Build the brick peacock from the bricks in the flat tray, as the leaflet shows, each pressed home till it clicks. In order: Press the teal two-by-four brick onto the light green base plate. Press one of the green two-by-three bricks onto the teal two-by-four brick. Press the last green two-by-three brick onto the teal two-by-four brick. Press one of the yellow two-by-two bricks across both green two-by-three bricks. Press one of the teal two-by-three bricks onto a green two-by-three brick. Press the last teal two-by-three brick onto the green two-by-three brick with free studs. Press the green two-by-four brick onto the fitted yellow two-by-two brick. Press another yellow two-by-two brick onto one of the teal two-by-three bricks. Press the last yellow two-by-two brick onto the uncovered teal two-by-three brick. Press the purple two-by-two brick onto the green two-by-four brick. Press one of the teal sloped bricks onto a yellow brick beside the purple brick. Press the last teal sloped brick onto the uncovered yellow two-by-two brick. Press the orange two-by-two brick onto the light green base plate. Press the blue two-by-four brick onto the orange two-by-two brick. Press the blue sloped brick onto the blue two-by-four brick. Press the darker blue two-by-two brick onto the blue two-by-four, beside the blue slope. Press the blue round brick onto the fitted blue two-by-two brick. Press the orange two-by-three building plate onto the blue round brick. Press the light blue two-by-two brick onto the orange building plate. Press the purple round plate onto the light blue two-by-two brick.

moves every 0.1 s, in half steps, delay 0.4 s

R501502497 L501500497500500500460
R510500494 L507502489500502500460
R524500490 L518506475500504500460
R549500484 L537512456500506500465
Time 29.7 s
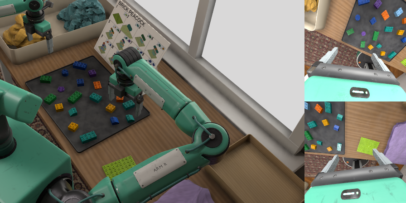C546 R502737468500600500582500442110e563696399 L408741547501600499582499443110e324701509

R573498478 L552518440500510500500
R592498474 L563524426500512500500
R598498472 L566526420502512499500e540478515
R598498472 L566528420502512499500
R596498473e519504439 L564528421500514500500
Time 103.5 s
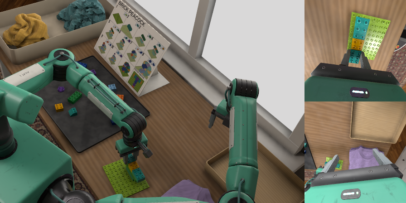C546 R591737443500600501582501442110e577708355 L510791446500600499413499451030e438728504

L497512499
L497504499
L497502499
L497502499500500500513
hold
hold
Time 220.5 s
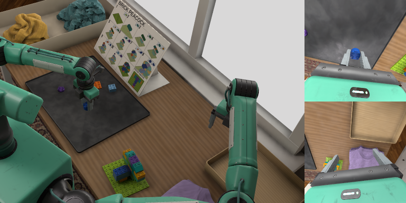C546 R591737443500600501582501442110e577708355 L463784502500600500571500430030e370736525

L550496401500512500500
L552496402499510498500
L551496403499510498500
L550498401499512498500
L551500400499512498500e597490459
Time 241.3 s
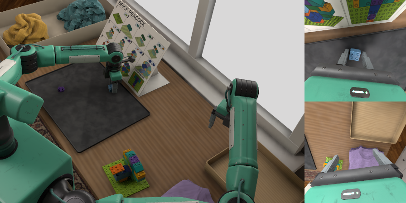C546 R592737443500600501582501442110e577708354 L485802553500600499535499406043e397740522

hold
L497498499
L499486491
L501472478
L505460455
L508454429500496500500
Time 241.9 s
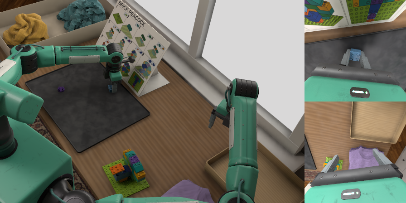C546 R592737443500600501582501442110e577708354 L485802553500600499535499406031e397740522

L509456412
L511460404500496500500
L512464401500496500500e507484500
L514468400499494498500e512482500
L512472401e518486498
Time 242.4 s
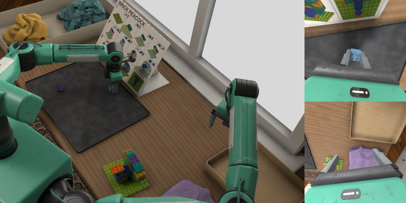C546 R591737443500600501582501442110e577708354 L486794544500600500536500407031e395738523

L512474398498496501500e526490496
L512474398498496501500e534492493
L512476398500496500500e535490492
L511478397499496498500e537490491
L513480396499496498500e547490488
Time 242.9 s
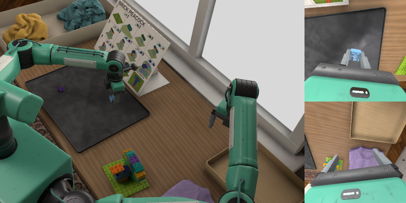C546 R592737443500600501582501442110e577708354 L490785518501600500540500408031e396735523

L511482397498496501500
L512482398498494501500
L512484398
L513486396499496498500
L513488396499496498500
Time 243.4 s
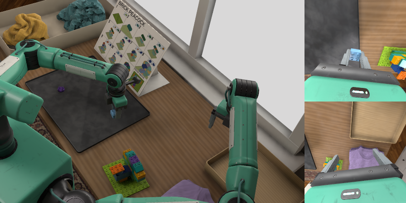C546 R591737443500600501582501442110e577708354 L493778490501600500543500410031e405733521

L512490394499496498500
L511494397500496500500e568488462
L511500397500496500500e566488462
L511508404499496498500
L509518412499496498500
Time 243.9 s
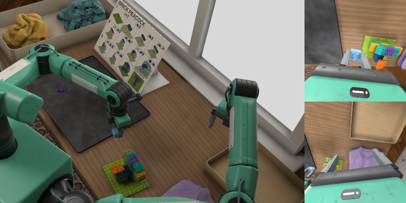C546 R592737443500600501582501442110e577708355 L497774462500600500547500412031e420733515

L505522440
L503524467
L500518488
L498510497
L497502499
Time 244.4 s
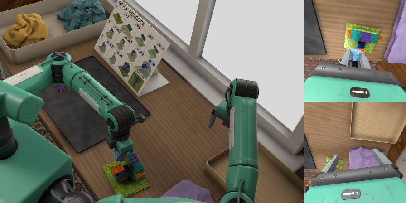C546 R592737443500600501582501442110e577708355 L500774436500600500550500414031e437733504

hold
hold
hold
hold
hold
L497502499
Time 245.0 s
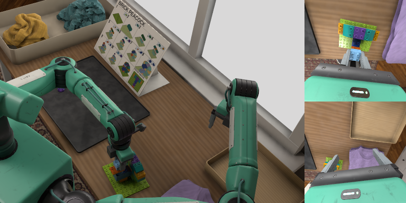C546 R592737443500600501582501442110e577708355 L501778431501600500551499414031e440735502

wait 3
L497508499498500501500
L499514498499500503500
L500514500
L500512500
L497512499
L497514499
L497520499
L497524499
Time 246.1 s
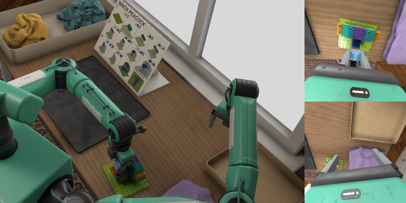C546 R592737443500600501582501442110e577708355 L501780431499600499551500414031e440736501

L497522499
hold
hold
L497512499
L497504499
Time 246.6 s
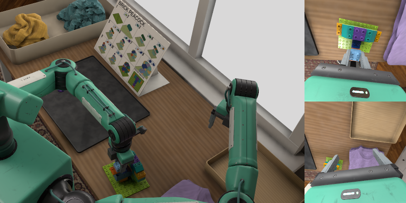C546 R591737443500600501582501442110e577708355 L501781431499600500551500414031e440737501

L497502499
L496502500500500500512
hold
hold
hold
L499498498
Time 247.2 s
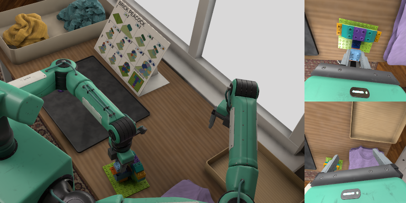C546 R592737443499600501582501442110e577708355 L501781431499600499551500414031e440737501

L497482499
L498460501
L496432505499504498500
L494412509499506498500e498424508
Re499494503 L483404522500508500500e484400517
L473404536500508500500e465396527
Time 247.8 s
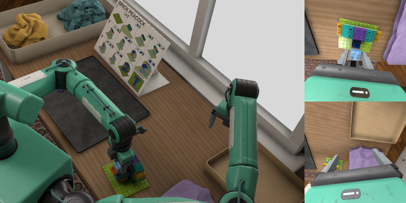C546 R592737443500600501582501442110e577708355 L501780431499600499551500414043e440736501

L459424556500508500500e442412536
L449442574500508500500e426442543
L441466583500508500500
L435482589501508502500
L436498591501508502500e400478543
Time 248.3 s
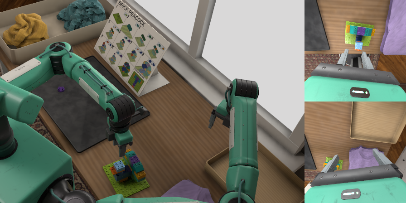C546 R592737443500600501582501442110e577708355 L498757436500600499546499411043e436717505

L436506591500508500500e394476537
L435512589502510499500e398498532
L435518589501510502500e402516528
L436524591501508502500
L437528588500508500500
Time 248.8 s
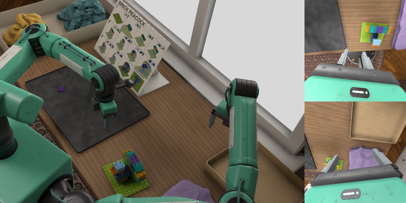C546 R592737443500600501582501442110e577708355 L483748459500600499539499408043e412709518

L436528587500508500500
L436530587501508502500
L437534588503508501500
L439536587503508501500
L439538584500508500500e419516491
